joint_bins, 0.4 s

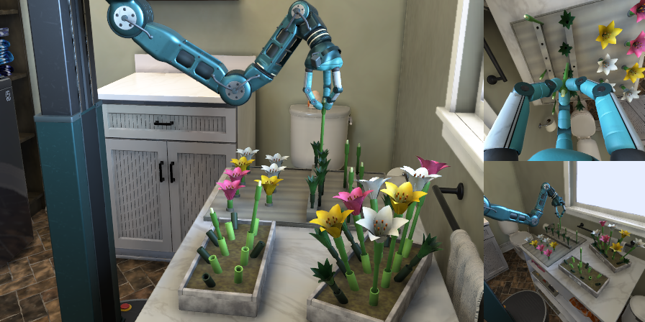R joints -1 50 95 -33 -108 -155, 604 -54 287, 5 -7 -100, -71 70 -8, 7, tips 0 -12 151, 10 6 151, -10 6 151. Torso joints 673. Base. Camera 527 -1429 585, -10 94 -32, 99 10 0

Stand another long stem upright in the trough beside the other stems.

167 127 135 141 122 115 0 128 128 128 128 128 128 128 128 128 128 128 128 128
